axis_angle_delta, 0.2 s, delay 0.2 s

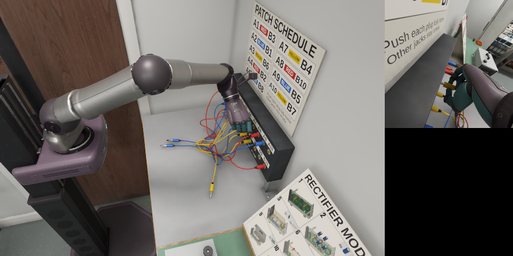R 687 -39 192, 29 -7 -95, -5 -100 5, 0, tips 16 36 105, 19 58 107, 7 45 63, -10 43 56, -22 42 51. Base. Camera 346 -642 836, 15 71 -69, 98 -22 -1

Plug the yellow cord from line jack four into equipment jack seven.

position: 2.6 0.1 0.3; rotation: 0.39 -0.49 0.78 0.2; gripper: 0.0; thumb: 0.5 2.7 -2.0; index: 0.6 -2.5 -2.0; middle: 0.0 0.0 -0.1; ring: 0.0 0.0 -0.1; little: 0.0 0.0 0.0
base: 0.0 0.0 0.0
